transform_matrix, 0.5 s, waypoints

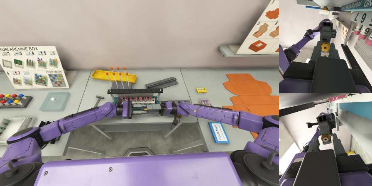R 369 -70 105, 2 100 0, 0 0 -100, 41. L 369 -43 105, -3 -100 0, 100 -3 9, 25. Base. Head -3 56. Camera 121 -4 648, 56 -3 -83, -5 -100 0
right matrix: 1.000 0.001 0.022 0.369 -0.022 0.002 1.000 -0.070 0.001 -1.000 0.002 0.105; gripper: 0.041
left matrix: 0.094 0.995 -0.030 0.369 -0.002 -0.030 -1.000 -0.043 -0.996 0.094 -0.001 0.105; gripper: 0.025
base: 0.000 0.000 0.000
head: -0.048 0.979

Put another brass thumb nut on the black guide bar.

right matrix: 0.926 0.376 0.019 0.364 0.127 -0.361 0.924 -0.133 0.355 -0.853 -0.382 0.100
left matrix: 0.323 0.946 -0.023 0.373 0.459 -0.178 -0.870 0.027 -0.828 0.270 -0.492 0.158; gripper: 0.015
head: -0.047 0.978
